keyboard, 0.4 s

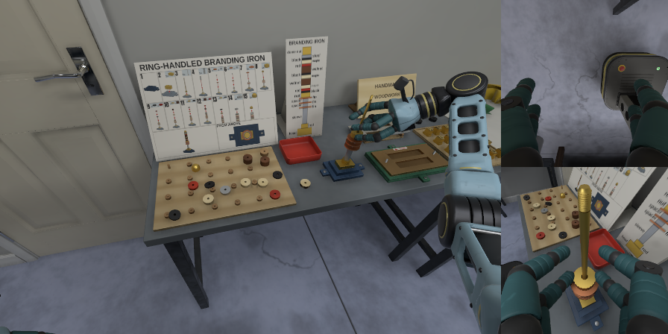R 288 356 507, -83 53 18, 22 0 98, 32, tips 19 -24 131, 19 24 131, -19 20 132, -19 -20 132. L -402 514 36, 0 100 0, 98 0 21, 112, tips 19 66 131, 19 -66 131, -19 -66 131, -19 66 131. Base. Head -12 45. Camera 1302, 0 71 71, 100 0 0

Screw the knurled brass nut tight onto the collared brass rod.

R> d2 r1 w2 k1 e31
